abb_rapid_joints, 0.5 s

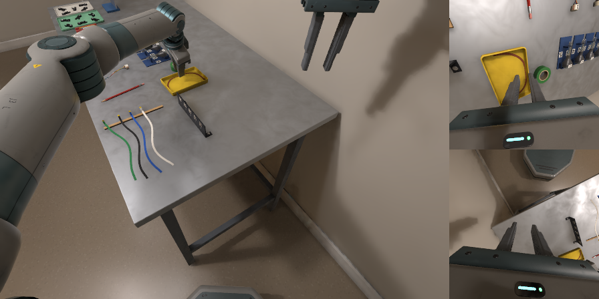R joints 110 35 -94 93 -73 96 -122, 627 -193 262, 0 0 -100, 0 100 0, 40. L joints 86 13 -94 40 72 -64 -22, 924 213 45, 43 11 -90, 72 56 41, 24. Torso joints 657. Camera 133 2 555, 62 2 -79, 4 -100 0
T_ROB_R: MoveAbsJ [110.2,35.1,-94.4,92.9,-73.3,96.2,-121.8], vmax, fine, tool0;
T_ROB_R: g_MoveTo 40.3;
T_ROB_L: MoveAbsJ [85.7,13.2,-93.9,39.6,72.2,-64.0,-22.2], vmax, fine, tool0;
T_ROB_L: g_MoveTo 24.1;
Set_torso [656.8];

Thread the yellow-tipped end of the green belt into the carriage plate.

T_ROB_L: MoveAbsJ [91.1,26.4,-92.8,58.2,78.5,-76.3,8.9], vmax, fine, tool0;
